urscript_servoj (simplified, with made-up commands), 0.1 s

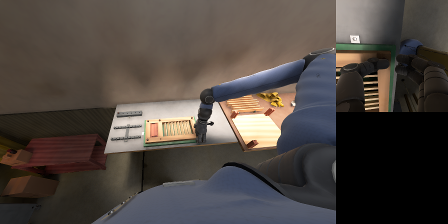R joints 91 60 -125 129 -65 -13 -15, 445 -345 62, -14 2 -99, -97 18 14, 14, tips 0 -17 157, 15 19 159, -15 19 160. Torso joints 928. Base. Head -15 50. Camera 128 -28 838, 61 -16 -77, -26 -97 0
servoj([1.5831, 1.0530, -2.1812, 2.2565, -1.1283, -0.2314, -0.2686])
rq_move(232)
set_thumb([0.000, -0.017, 0.157])
set_index([0.015, 0.019, 0.159])
set_middle([-0.015, 0.019, 0.160])
set_torso([0.928])
set_base([0.000, 0.000, 0.0000])
set_head([-0.2637, 0.8811])

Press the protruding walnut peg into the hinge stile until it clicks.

servoj([1.6108, 1.0371, -2.1574, 2.2705, -1.1635, -0.1876, -0.2295])
rq_move(240)
set_thumb([0.000, -0.015, 0.157])
set_index([0.015, 0.015, 0.159])
set_middle([-0.015, 0.015, 0.159])
set_base([0.000, 0.000, 0.0002])
